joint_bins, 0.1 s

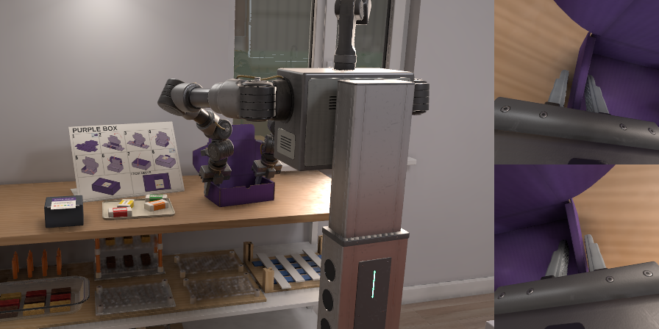R joints 83 -3 -114 70 -55 -24 -23, 627 6 37, 45 4 -89, 10 -99 0, 26. L joints 88 26 -122 95 -48 -30 -19, 604 227 36, 45 4 -89, 10 -100 0, 26. Torso joints 762. Base. Camera -1327 832 647, 90 -35 -24, -36 -93 3

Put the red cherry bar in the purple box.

134 131 133 139 119 128 136 61 135 130 131 138 119 129 136 61 128 128 128 128
